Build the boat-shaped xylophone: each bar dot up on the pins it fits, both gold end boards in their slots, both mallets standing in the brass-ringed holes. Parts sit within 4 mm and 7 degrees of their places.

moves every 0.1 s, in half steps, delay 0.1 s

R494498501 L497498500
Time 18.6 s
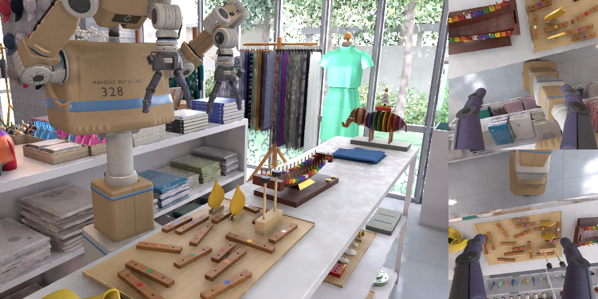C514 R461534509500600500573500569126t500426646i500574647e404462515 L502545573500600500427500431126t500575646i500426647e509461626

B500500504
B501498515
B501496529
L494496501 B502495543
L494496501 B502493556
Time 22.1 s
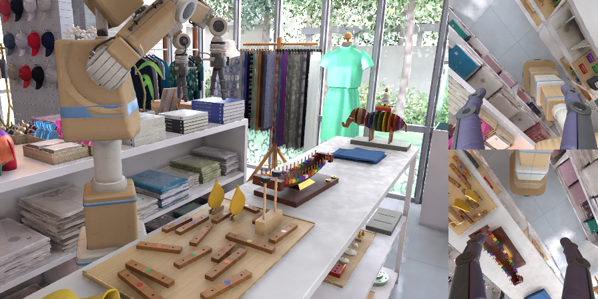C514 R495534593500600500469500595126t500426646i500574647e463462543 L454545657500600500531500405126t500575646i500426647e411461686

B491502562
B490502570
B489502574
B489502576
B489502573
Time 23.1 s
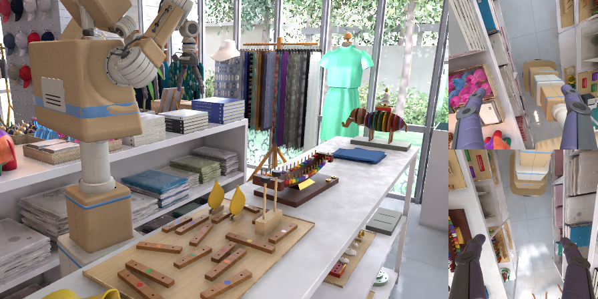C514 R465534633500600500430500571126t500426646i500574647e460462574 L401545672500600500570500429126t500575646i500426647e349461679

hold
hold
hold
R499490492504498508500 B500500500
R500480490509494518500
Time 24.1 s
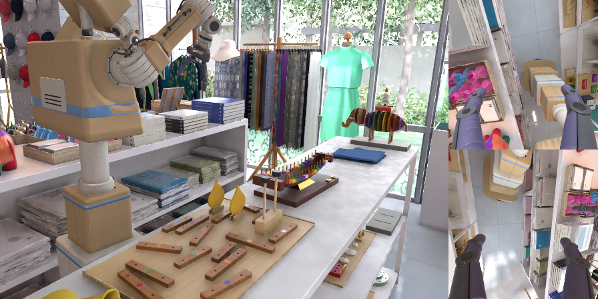C514 R469524635461590519428457554126t500426646i500574647e478464566 L398545672500600500572500430126t500575646i500426647e345461677

R586438478566484555500
R600440466574492548500
R610446458578498541500
R617454443583504532500
R619460435583510525500
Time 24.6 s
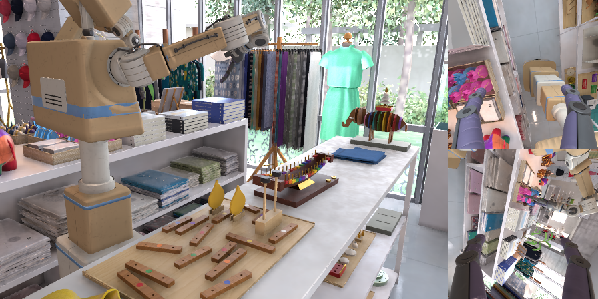C514 R494507629427540556453412502126t500426646i500574647e504483541 L398545672500600500572500430126t500575646i500426647e344461677

R616466425584518518500
R605472423582522511500
R591474425580524504500
R572476432575522500500
R551474444574520499500
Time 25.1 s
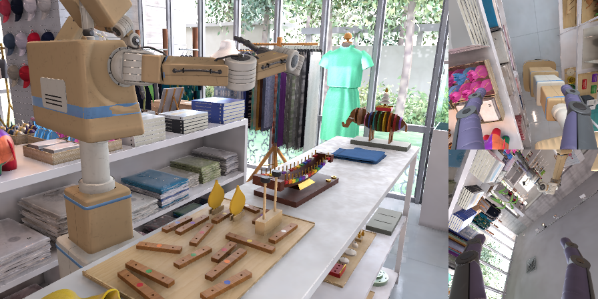C514 R522498610437483576456428447126t500426646i500574647e510511520 L399545671500600500572500430126t500575646i500426647e344461677

R537470455575520500500
R520460470580518504500
R508452478583516509500
R505446478585518516500
R510442469586518524500
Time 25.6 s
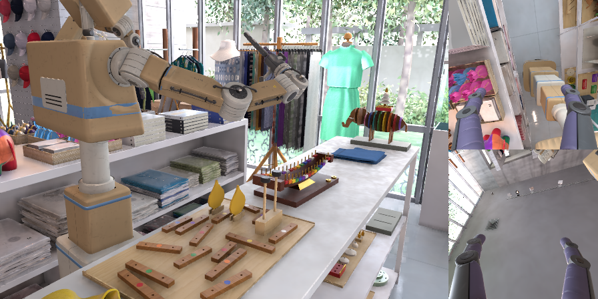C514 R531487599450434556444475421126t500426646i500574647e507533524 L399545672500600500572500430126t500575646i500426647e344461678

R522444448581522533500
R534448427579526539500
R547462402574528543500
R557474381574530546500
R556492367571530549500
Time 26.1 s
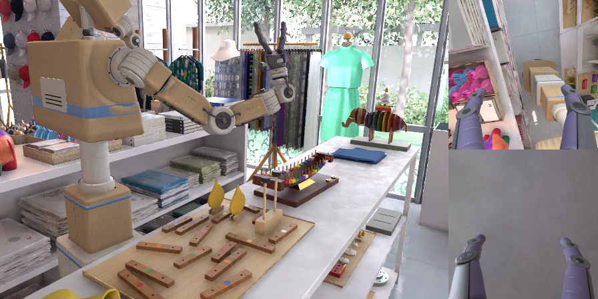C514 R542474578483402505426509433126t500426646i500574647e495551544 L398545672500600500572500430126t500575646i500426647e345461677

R552504356569532549500
R546520344570534550500
R537528339571534549500
R523536340570532547500e481462567
R509538341571530546500e494448560
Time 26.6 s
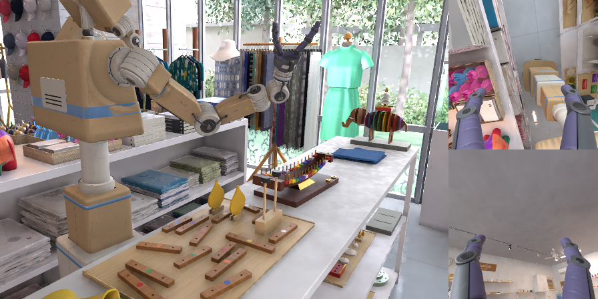C514 R555479537514416447406505467126t500426646i500574647e484552562 L398545672500600500572500430126t500575646i500426647e345461677

R496538341575530544500
R484534347576530542500
R472528355576526540500
R461524356580522538500
R451520356584516536500
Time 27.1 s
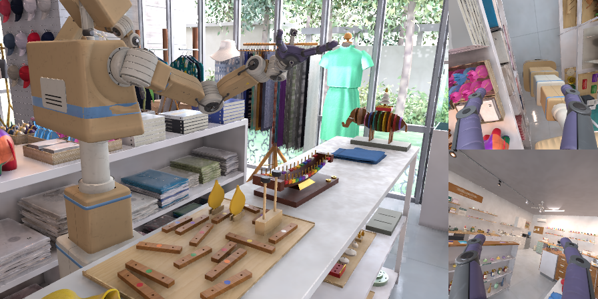C514 R552490495515472405402480490126t500426646i500574647e487535573 L398545672500600500572500430126t500575646i500426647e345461677

R443518359584508533500
R433520359587500530500
R423530361588494526500
R415548365586484519500
R410568371582476513500
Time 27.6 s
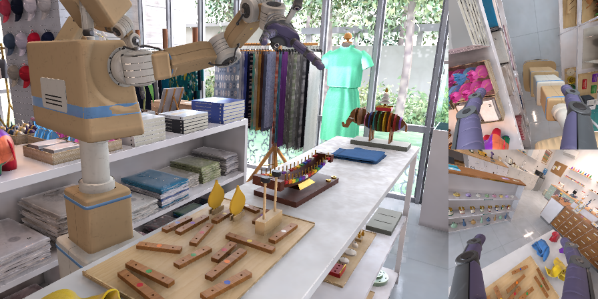C514 R535500458509549413410466472126t500426646i500574647e499495562 L399545672500600500572500430126t500575646i500426647e344461677

R410592389576468508500
R413612407570464503500e474404315
R430608440555468499500e461436346
R447592467541474498500e464468380
R465568486527480496500e475490417
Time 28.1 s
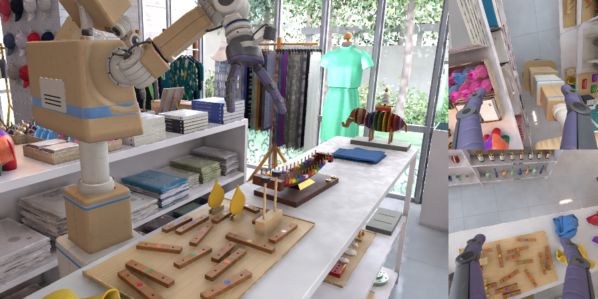C514 R515527435524589462425492434126t500426646i500574647e496466519 L398545671500600500572500430126t500575646i500426647e345461677

R479540493515488497500
R488516498
hold
R496496499
hold
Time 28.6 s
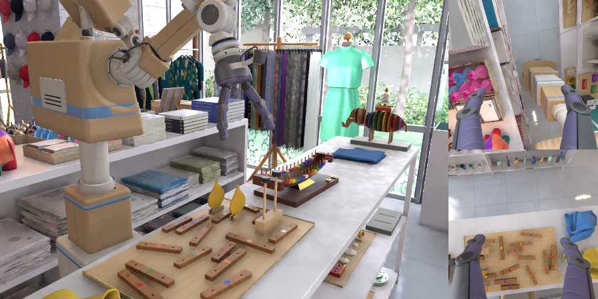C514 R512535434527592473430499428126t500426646i500574647e492464506 L399545672500600500572500430126t500575646i500426647e345461678

hold
hold
R496496499
R493494499
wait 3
R497498500 L497502500e503508505
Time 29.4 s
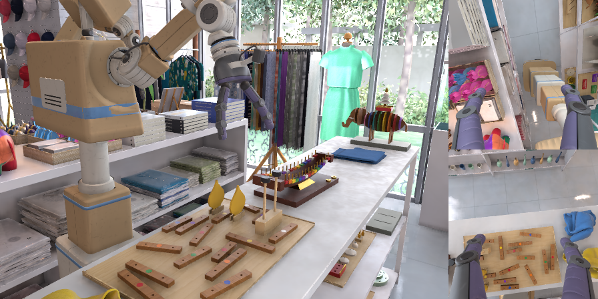C514 R511535434527592473430499428126t500426646i500574647e492464506 L399545672500600500572500430126t500575646i500426647e345461677

R497510500e507522501 L497512500e506536518
R497528500e511544499 L497530500e508568528
R496544499e511558499 L497544500e510586532
R497548500e510558498 L496550499e511584527
R496546499e508556499 L496548499e509568518
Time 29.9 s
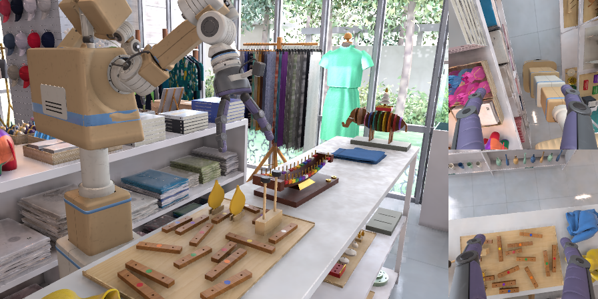C514 R511542434527592473430499428126t500426646i500574647e494472506 L399552672500600500572500430126t500575646i500426647e346473683

R496540499e506552499 L496540499e506552505
R496522499e503540500 L497522500e503532497
hold
hold
hold
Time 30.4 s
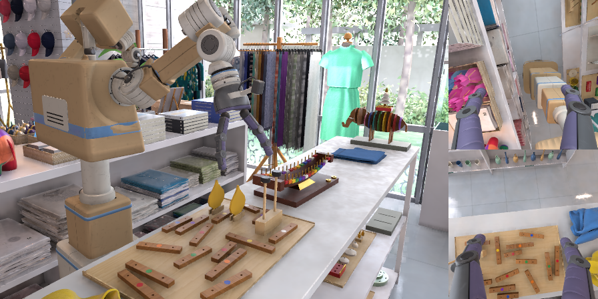C514 R511549434527592473430499428126t500426646i500574647e495483505 L399559672500600500572500430126t500575646i500426647e347485684

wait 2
Rt500499499i500501499
Rt500492496i500508496
Rt500482489i500518490
Rt500477484i500525485
Rt500480484i500522485
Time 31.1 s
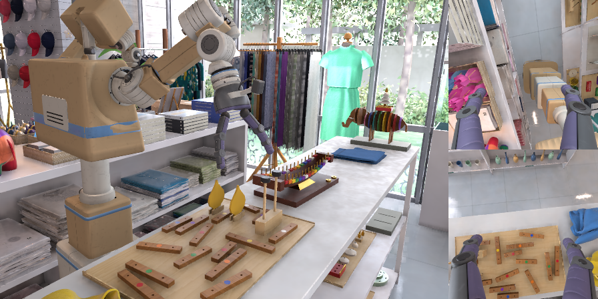C514 R511550434527592473430499428126t500418642i500581643e495483505 L399559672500600500572500430126t500575646i500426647e347485684

Rt500489490
hold
hold
hold
R493514496t500511509i500488508e500500500
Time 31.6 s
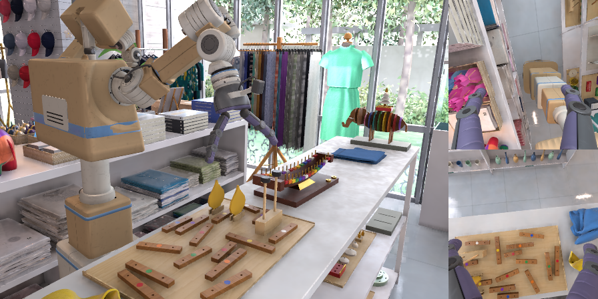C514 R511550434527592473430499428126t500399627i500602629e495483505 L399559672500600500572500430126t500575646i500426647e347485684

R489532494t500512510i500487509e500500497
R488556490498502499500t500511509i500487508e499504492
R483574489498504499500t500511508i500490506e506516487
R480588486498506499500t500505504i500491505e513534477
R477598484t500505504i500494504e515544469
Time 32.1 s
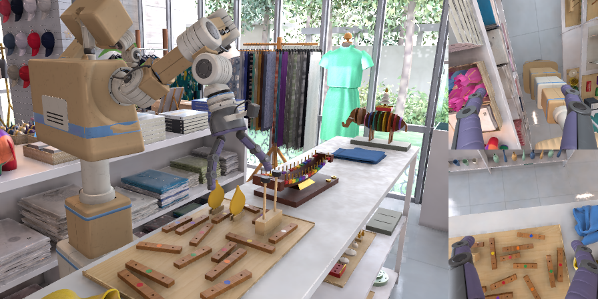C514 R509563432527592472429500430126t500414639i500587638e495484503 L399559672500600500572500430126t500575646i500426647e347485684

R477600484498504499500t500503501i500495502
R476602482498506499500t500513505i500482507
R477598484498506499500t500504502i500495502
R479598485t500509504i500487505
R483590486498504499500t500494498i500509497
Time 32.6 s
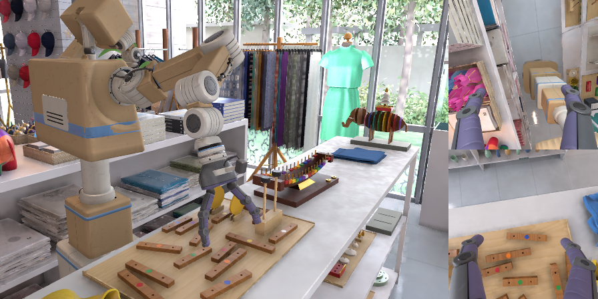C514 R504588428527592470426500432126t500424644i500573645e498497493 L399559672500600500572500430126t500575646i500426647e347485684

R486582489
R489560494
R493540496
R496518499
hold
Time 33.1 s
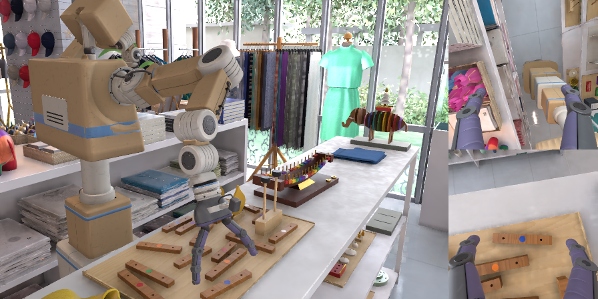C514 R501608425527591469425500434126t500418642i500582642e497507485 L399559672500600500572500430126t500575646i500426647e347485684

hold
hold
R497510500501502498500
R497524503
R496532502
R497532500
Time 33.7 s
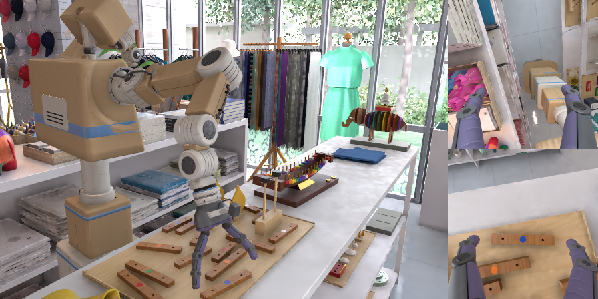C514 R502611426527591470425500434126t500417642i500582642e496509484 L399559672500600500572500430126t500575646i500426647e347485684

R497528500
R499522502
R497510500
hold
hold
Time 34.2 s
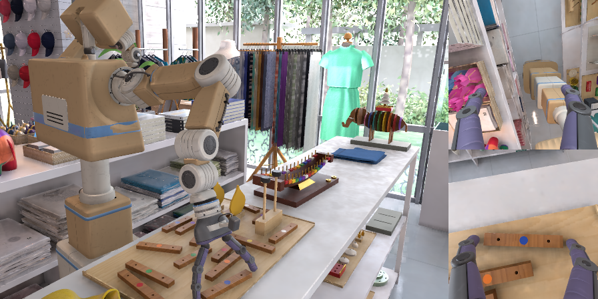C514 R502618426527591470425500434126t500417642i500582642e495513481 L399559672500600500572500430126t500575646i500426647e347485684

hold
Rt500507504i500495503
R497498500
Ri500495503
Ri500495503
Rt500503501i500494502
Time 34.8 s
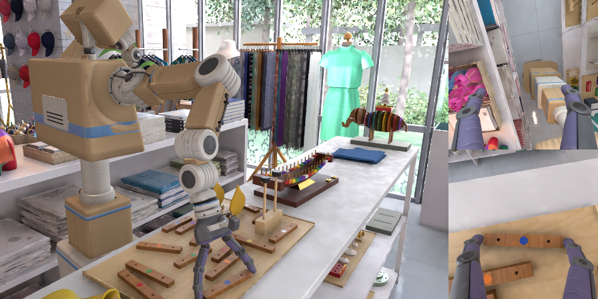C514 R502618426527591469425500434126t500423645i500577645e495513481 L399559672500600500572500430126t500575646i500426647e347485684

Ri500494502
Rt500505501i500493501
Rt500505501i500496501
Rt500505501i500494501
Rt500505502i500493503
Rt500511504i500482505 L496498499
Rt500517505i500472506
R497490500t500520505i500469506
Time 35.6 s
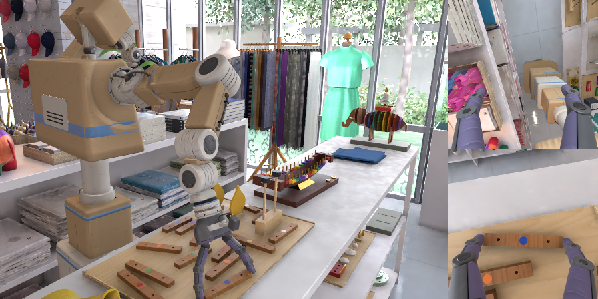C514 R502618426527591469425500434126t500425645i500574645e495513481 L399559672500600500572500430126t500575646i500426647e347485684

R499474502
R502450510500498500500
R505428525500492500500
R514416543500484500500e513440547
R523416560500478500500
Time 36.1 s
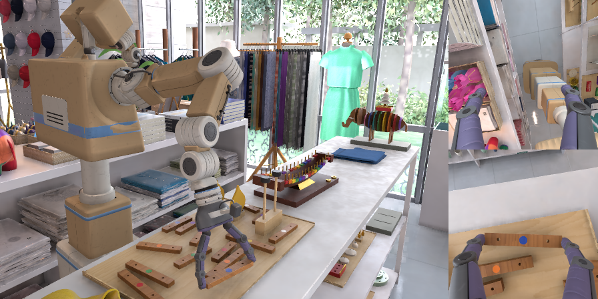C514 R503609428527591470426500433126t500427646i500572646e497507486 L399559672500600500572500430126t500575646i500426647e347485684

R525422570500476500500
R527422574500474500500
R528420575501472498500
R530420577503472500500
R528422575502472501500
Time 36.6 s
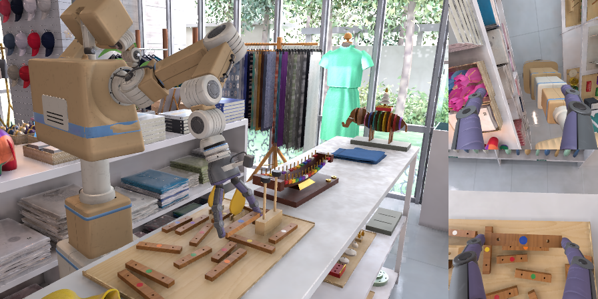C514 R510589446534591476442500418126t500427646i500572646e499491503 L399560672500600500572500430126t500575646i500426647e347485684

R530424577502472501500e483448577
R531436582502470501500e480454574
R534452591501468498500
R538470596501466498500
R539484600502464501500
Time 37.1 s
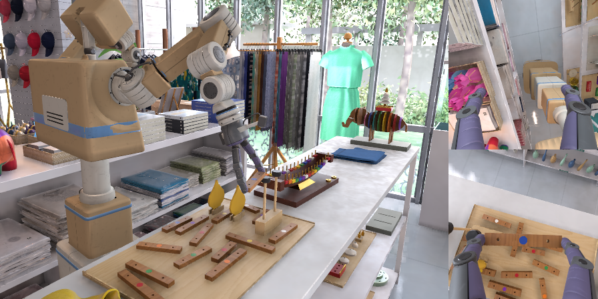C514 R518573465538591484463499407126t500427646i500572646e496479523 L398559672500600500572500430126t500575646i500426647e347485684

R539494600502464501500
R539496600500464500500
R538496599501464498500
R538496599503464500500
R539498600503464500500e486504551
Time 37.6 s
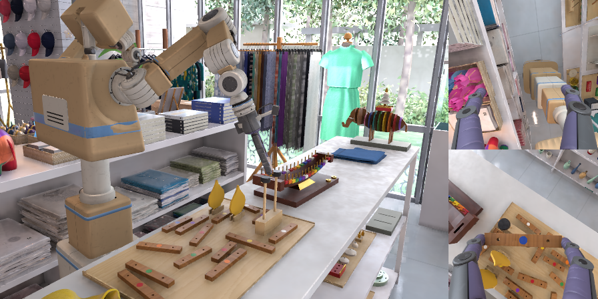C514 R531570495541591498498499400126t500427646i500572646e494479541 L399560672500600500572500430126t500575646i500426647e347485684

R541500601501464498500e485506550
R539504600500464500500
R538512599500464500500
R538522599501464498500
R539530594501466498500
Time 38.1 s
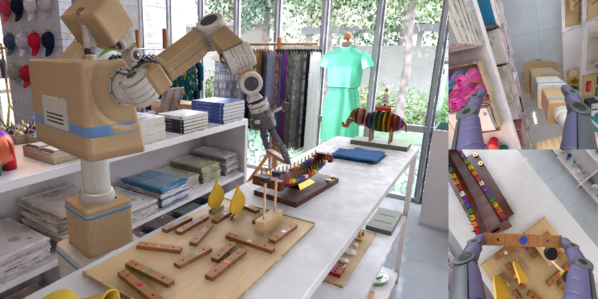C514 R542572522538592512530500405126t500427646i500572646e491483554 L398559672500600500572500430126t500575646i500426647e347485684

R539532594501466498500
R537532593501466498500e509532520
R539532594501466498500
R537532593501466498500
R535534589501468498500
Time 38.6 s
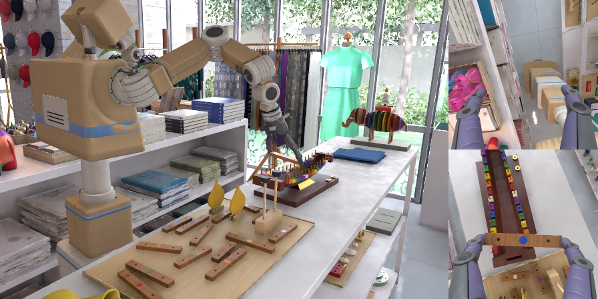C514 R553581547533592523558500419126t500427646i500572646e493491561 L398559672500600500572500430126t500575646i500426647e347485684

R533538579501472498500
R525538557501480498500
R514534533501488498500
R505524512501494498500
R500510503
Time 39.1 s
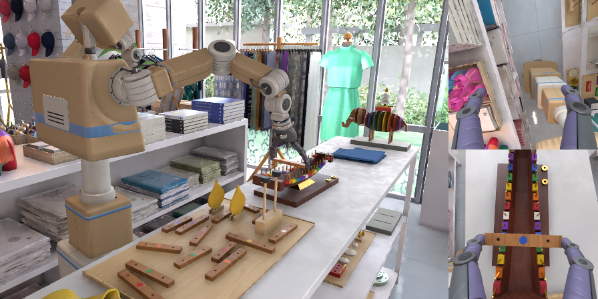C514 R560592566527592530574500433126t500427646i500572646e497502562 L399560672500600500572500430126t500575646i500426647e347485684

hold
hold
hold
R496498499
R494502501
R492506501
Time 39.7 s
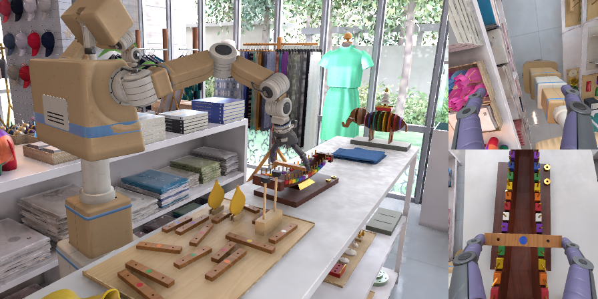C514 R560594566527591530575500434126t500427646i500572646e498504562 L398559672500600500572500430126t500575646i500426647e347485684

R494506501
R496504499
R498502499
R496504499
R496504499
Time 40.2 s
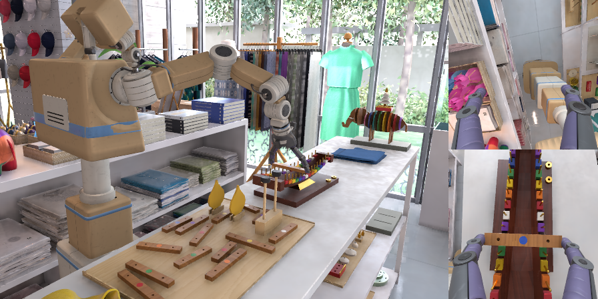C514 R560596567527591530575500434126t500427646i500572646e498505563 L398560672500600500572500430126t500575646i500426647e347485684

R496504499
R498504499
R498506499
R498508499
R497508500
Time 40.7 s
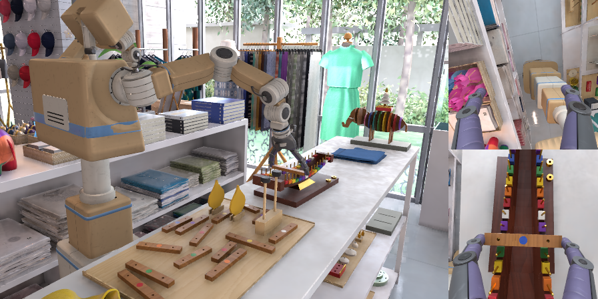C514 R560598567527591530575500434126t500427646i500572646e498506563 L398559672500600500572500430126t500575646i500426647e347485684

R496508499
R496508499
R497508497
R498504499
R497500500
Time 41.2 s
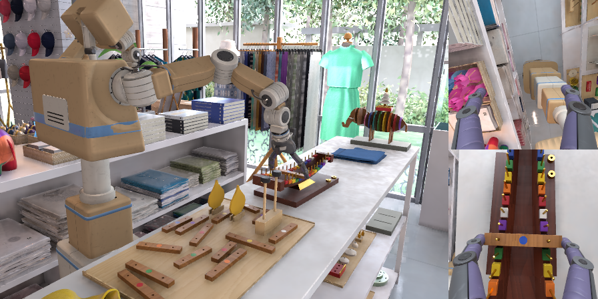C514 R560601567527591530575500434126t500427646i500572646e499509563 L398560672500600500572500430126t500575646i500426647e347485684

hold
hold
Rt500517504i500473505
R498498499t500507502i500488503e502496494
Rt500499500i500501500e502496494
R497494497t500498500i500503500
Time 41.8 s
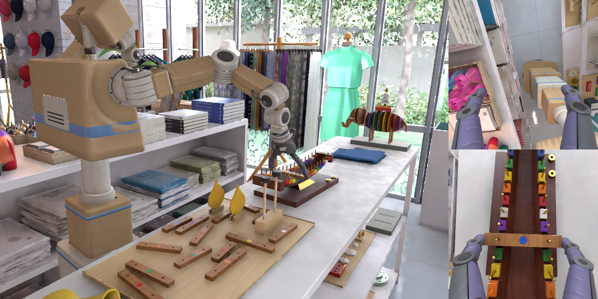C514 R560601567527591530575500434126t500427646i500572646e499508563 L398560672500600500572500430126t500575646i500426647e347485684

R496478499t500496499i500504499
R496456499t500488493i500512494
R492430494500502500500t500487492i500514492
R486418483499506502500i500511493
R466424456497516503500t500496497
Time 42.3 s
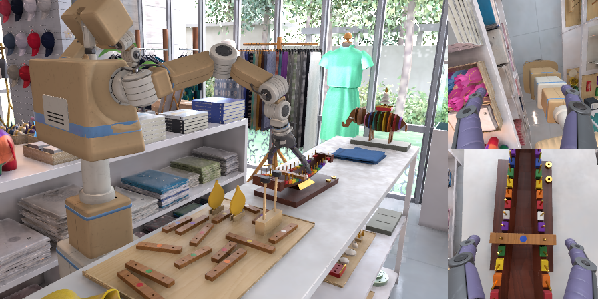C514 R560594566527591530575500433126t500415640i500583641e497503563 L399560672500600500572500430126t500575646i500426647e347485684

R446442430496526505500
R436458414496532505500e471454504
R436466411496534505500e476458498
R434468407496536505500
R439470408496536507500
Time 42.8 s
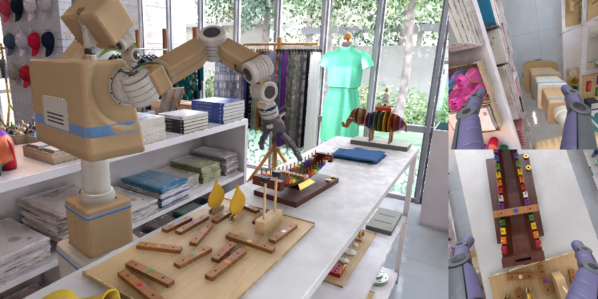C514 R547579549531593522558500418126t500411637i500588637e490489564 L398560672500600500572500430126t500575646i500426647e347485684

R440470406496536507500
R441472405496534507500
R439478401496536507500
R444486399496536507500e505478463
R446496399498536506500
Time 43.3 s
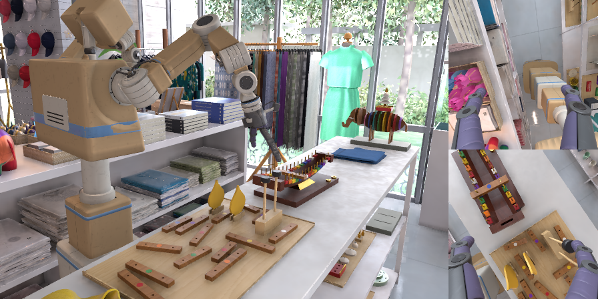C514 R532572524531595510529501404126t500411637i500588637e487481558 L398560672500600500572500430126t500575646i500426647e347485684

R448504397499536507500
R452520398498536509500
R457534402496534507500
R461544403498534506500
R462546404501532506500
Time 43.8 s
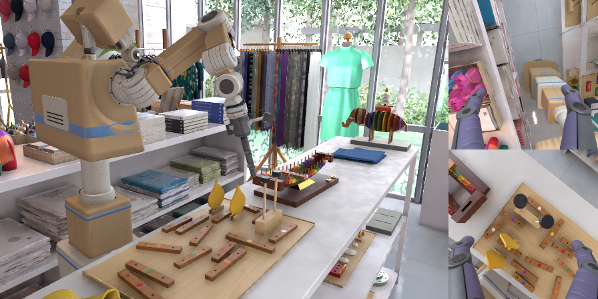C514 R519576498527596500497500400126t500411637i500588637e494481543 L398559672500600500572500430126t500575646i500426647e347485684

R462546404501532506500
R465548404499532504500e526534415
R465548404499532504500e517536413
R467548405499532504500
R468548404501532506500
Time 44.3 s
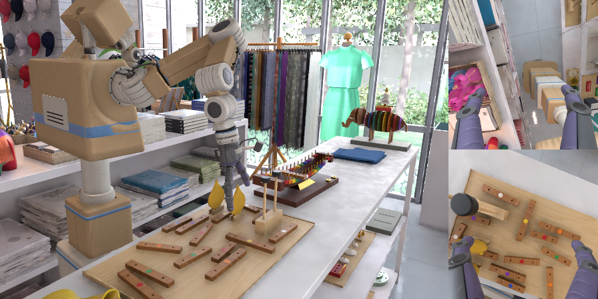C514 R510590472521598493468501405126t500411637i500588637e502489519 L399559672500600500572500430126t500575646i500426647e347485684

R471548403502532504500
R473548413500528503500
R477548427500524503500
R484542453499516502500
R491534477498508499500
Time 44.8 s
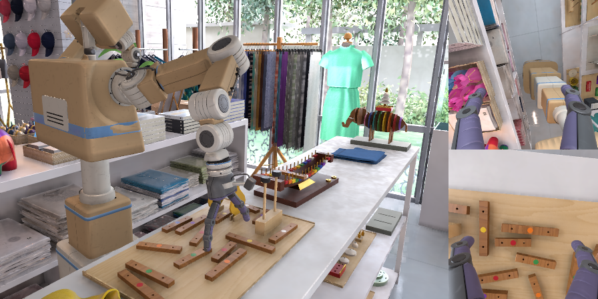C514 R503604449514599491444500417126t500411637i500588637e502502497 L399559672500600500572500430126t500575646i500426647e347485684

R495518491
R497504497
hold
R497496500500500500500
hold
R498500499
